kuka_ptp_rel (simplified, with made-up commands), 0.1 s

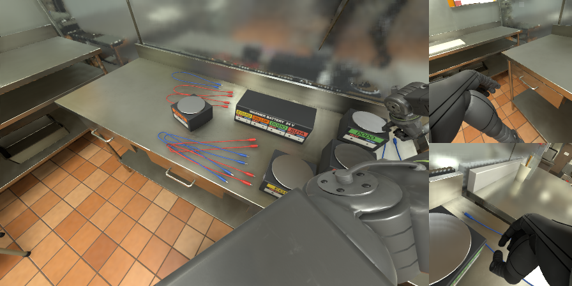R joints 45 118 -86 83 71 -59 133, 121 -797 133, 20 -25 -95, -81 -59 -1, 2, tips 15 29 90, 15 51 92, 5 37 62, -8 34 56, -18 33 50. L joints 116 80 -120 103 85 -36 57, 560 360 212, 20 -50 -84, -94 -34 -3, 81, tips 13 10 103, 18 -89 104, 3 -90 105, -11 -90 102, -24 -88 86. Torso joints 791. Base. Head -30 51. Camera 117 -39 555, 54 -32 -78, -51 -86 0

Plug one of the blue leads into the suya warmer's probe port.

R: PTP_REL {A1 -0.22, A2 -2.46, A3 -2.45, A4 -1.89, A5 0.23, A6 1.74, A7 2.07}
R: GRIP(2.2)
L: PTP_REL {A1 0.00, A2 0.03, A3 0.00, A4 -0.01, A5 0.04, A6 0.01, A7 -0.06}
